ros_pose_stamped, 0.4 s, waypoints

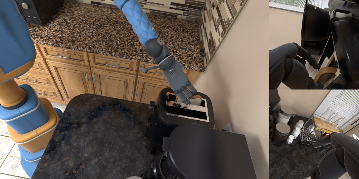R 430 43 417, 0 0 -100, 100 0 0, 96, tips 17 -13 122, 29 106 123, 6 107 125, -18 107 121. L 579 583 216, 54 49 -69, -82 49 -30, 17, tips 17 -23 124, 26 -69 125, 6 -44 75, -13 -41 66. Camera 723 180 700, -45 41 -79, 58 81 8
right_pose: {position: {x: 0.4297, y: 0.0426, z: 0.4166}, orientation: {x: -0.707, y: -0.707, z: 0.001, w: 0.001}}
right_gripper: {position: 0.0960}
right_thumb: {thumb_x: 0.0168, thumb_y: -0.0127, thumb_z: 0.1219}
right_index: {index_x: 0.0291, index_y: 0.1060, index_z: 0.1235}
right_middle: {middle_x: 0.0056, middle_y: 0.1070, middle_z: 0.1246}
right_ring: {ring_x: -0.0180, ring_y: 0.1068, ring_z: 0.1211}
left_pose: {position: {x: 0.5787, y: 0.5833, z: 0.2157}, orientation: {x: -0.502, y: 0.769, z: 0.061, w: 0.391}}
left_gripper: {position: 0.0167}
left_thumb: {thumb_x: 0.0165, thumb_y: -0.0231, thumb_z: 0.1238}
left_index: {index_x: 0.0255, index_y: -0.0689, index_z: 0.1248}
left_middle: {middle_x: 0.0056, middle_y: -0.0437, middle_z: 0.0746}
left_ring: {ring_x: -0.0131, ring_y: -0.0405, ring_z: 0.0662}

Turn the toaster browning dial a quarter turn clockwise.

right_pose: {position: {x: 0.4298, y: 0.0428, z: 0.4166}, orientation: {x: -0.707, y: -0.707, z: 0.000, w: 0.001}}
left_pose: {position: {x: 0.5753, y: 0.5802, z: 0.2193}, orientation: {x: -0.502, y: 0.769, z: 0.061, w: 0.391}}
left_gripper: {position: 0.0180}
left_thumb: {thumb_x: 0.0166, thumb_y: -0.0220, thumb_z: 0.1238}
left_index: {index_x: 0.0252, index_y: -0.0702, index_z: 0.1248}
left_middle: {middle_x: 0.0056, middle_y: -0.0437, middle_z: 0.0744}
left_ring: {ring_x: -0.0131, ring_y: -0.0405, ring_z: 0.0658}
